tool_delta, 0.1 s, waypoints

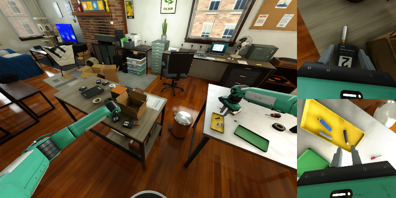R 573 571 508, 0 100 0, -20 0 98, 24. L -302 667 573, -23 88 43, 88 0 48, 67. Base. Head 0 40. Camera 709, 0 65 76, 100 0 0

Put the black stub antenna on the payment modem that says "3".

R500500500 L521492441500500500500 B500500500 E501500
